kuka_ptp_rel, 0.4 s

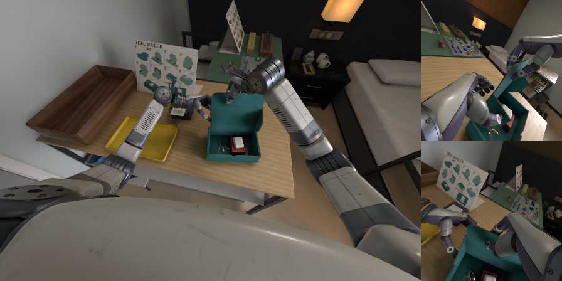R joints 52 14 -46 101 36 -85 53, 578 37 1136, -5 34 -94, 99 17 0, 0, tips 16 38 124, 21 49 125, 7 49 125, -12 49 122, -27 49 109. L joints 26 25 -17 89 86 -67 14, 559 89 1072, -32 -82 -48, -93 36 1, 58, tips 13 -7 124, 21 -81 125, 4 -81 125, -13 -79 122, -28 -81 109. Torso joints 844. Base. Head 11 57. Camera 117 14 1542, 53 11 -84, 20 -98 0

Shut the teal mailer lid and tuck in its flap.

L: PTP_REL {A1 -5.23, A2 -1.28, A3 2.53, A4 3.84, A5 -2.28, A6 6.81, A7 4.80}
L: GRIP(45.1)
L: SET_thumb({thumb_x -0.2, thumb_y -5.2, thumb_z -0.2})
L: SET_index({index_x 0.0, index_y 5.2, index_z 0.0})
L: SET_middle({middle_x 0.1, middle_y 3.6, middle_z 0.1})
L: SET_ring({ring_x 0.0, ring_y 4.0, ring_z 0.0})
L: SET_little({little_x 0.0, little_y 3.7, little_z 0.0})
